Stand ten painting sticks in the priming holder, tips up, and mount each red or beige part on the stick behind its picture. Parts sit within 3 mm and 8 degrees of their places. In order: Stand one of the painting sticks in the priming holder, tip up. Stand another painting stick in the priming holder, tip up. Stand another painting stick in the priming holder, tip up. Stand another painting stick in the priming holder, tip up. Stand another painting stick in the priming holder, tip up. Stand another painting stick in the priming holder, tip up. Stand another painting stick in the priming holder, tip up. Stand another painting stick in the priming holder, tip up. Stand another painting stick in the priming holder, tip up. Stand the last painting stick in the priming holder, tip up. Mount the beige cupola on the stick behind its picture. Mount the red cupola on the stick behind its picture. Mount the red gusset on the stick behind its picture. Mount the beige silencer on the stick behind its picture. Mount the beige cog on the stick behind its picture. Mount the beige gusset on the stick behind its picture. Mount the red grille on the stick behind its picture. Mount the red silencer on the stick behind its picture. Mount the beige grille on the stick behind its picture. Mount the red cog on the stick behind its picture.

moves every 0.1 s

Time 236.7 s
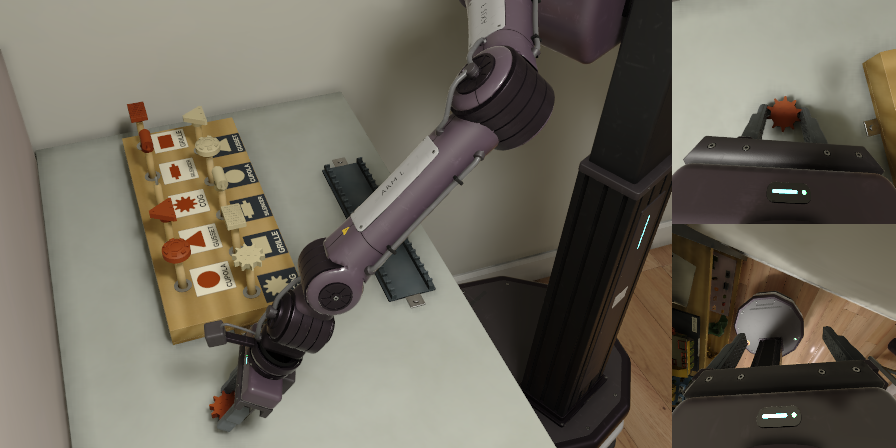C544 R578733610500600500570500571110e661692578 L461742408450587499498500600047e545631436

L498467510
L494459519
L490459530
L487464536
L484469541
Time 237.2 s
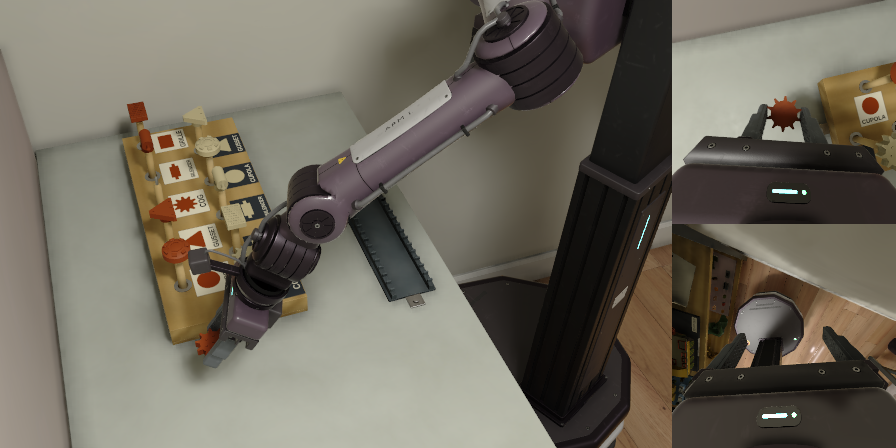C544 R578733610500600500570500571110e661692578 L455722422450587499498500600047e550618436

L483473543
L483476545e495495501
L483479547e493500500
L482481548e485500501
L482483548e480499502
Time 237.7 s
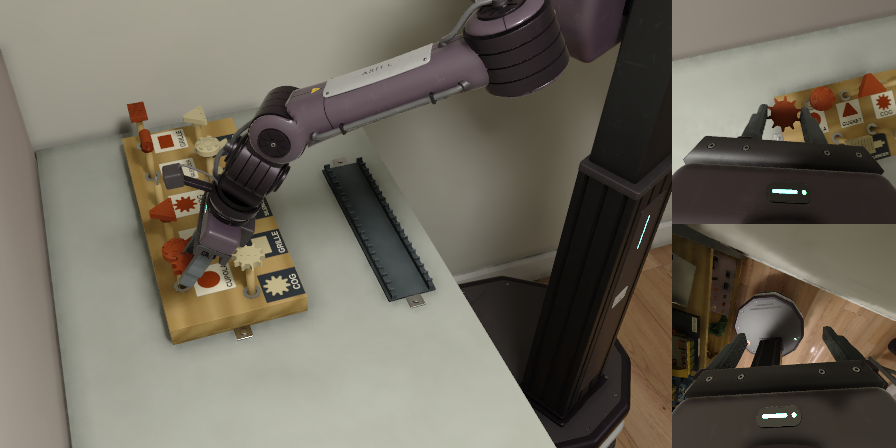C544 R578733610500600500570500571110e661692578 L445710447450587499498500600047e546614436

L482486548e478505502
L482488548
L481490550
L481491550
L482494550
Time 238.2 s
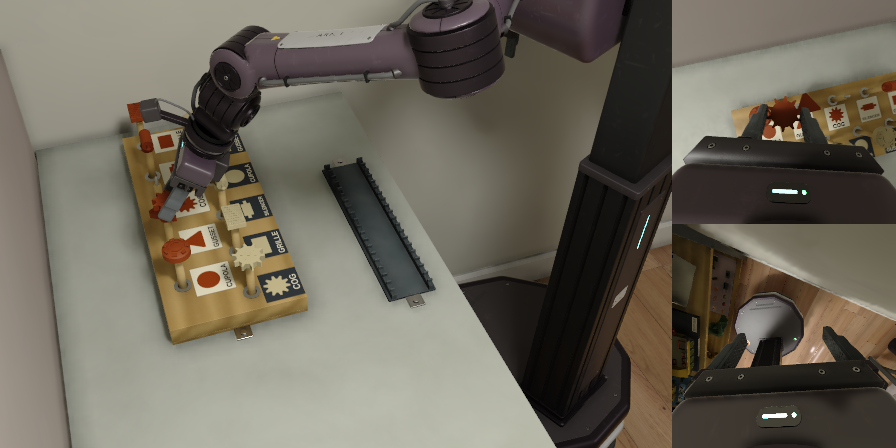C544 R578733610500600500570500571110e661692578 L434705474450587499498500600047e531617439

L482497550
L482500549
L482505548
L483513544
L486519539
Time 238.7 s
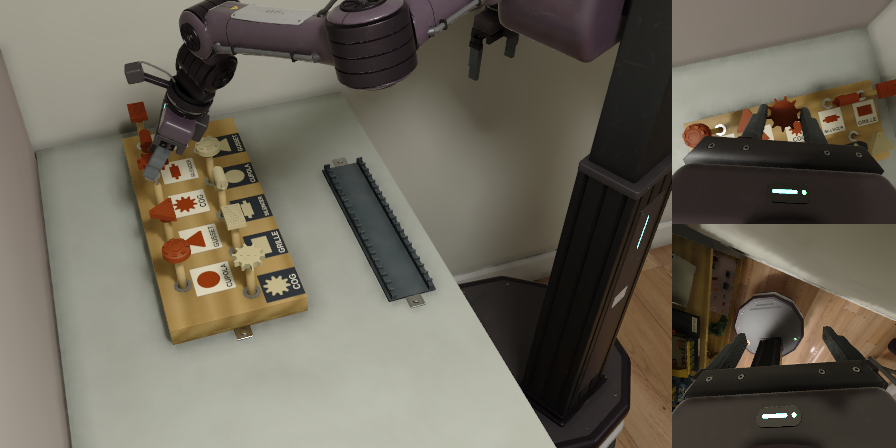C544 R578733611500600500570500571110e661692578 L424709500450587499498500600047e509621449

L492521525
L497518511500499501500
L501513503
L502507500
hold
